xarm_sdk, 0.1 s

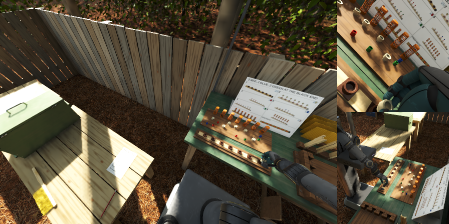R 447 -165 63, 4 0 -100, 100 -1 4, 11, tips 13 28 104, 19 52 105, 5 52 105. Base. Camera 5 198 725, 54 33 -77, 52 -86 0
arm.set_servo_cartesian([447.4, -165.3, 62.7, 177.9, -0.1, 89.6])
arm.set_gripper_position(121)
arm.move_thumb(13.0, 27.5, 103.7)
arm.move_index(19.4, 51.6, 104.7)
arm.move_middle(4.6, 51.6, 104.9)
base.move(0.0, 0.0, 0.0)

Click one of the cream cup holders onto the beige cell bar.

arm.set_servo_cartesian([446.0, -165.5, 60.3, 178.0, -0.2, 89.7])
arm.set_gripper_position(1)
arm.move_thumb(14.0, 47.6, 95.7)
arm.move_index(18.3, 41.6, 101.7)
arm.move_middle(4.6, 41.6, 99.9)
base.move(-0.1, 0.0, 0.0)
